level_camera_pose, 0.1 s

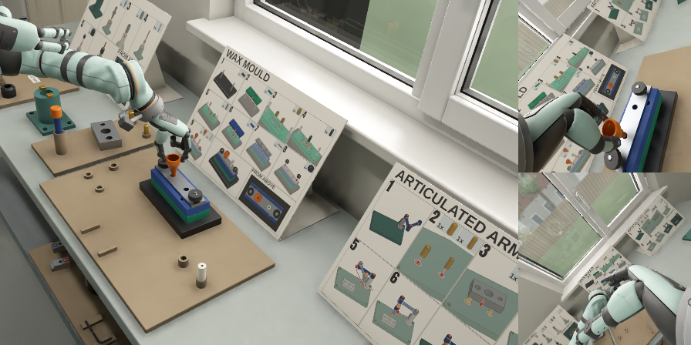R -304 326 782, -8 18 98, 92 40 1, 81, tips 13 -10 103, 18 89 104, 3 90 105. L -122 699 991, -1 100 -1, -99 -1 -16, 17, tips 12 -17 105, 13 -56 105, 5 -37 53. Camera 827, 5 59 81, 100 -9 0
R424581446492518598592540501081t500500500i500500500m500500500 L470675498499600499401499484017t500500500i500500500m500500500

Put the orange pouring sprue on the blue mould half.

R424581446492517598592540501081 L470676498499600499401499484002t501492499i501508498
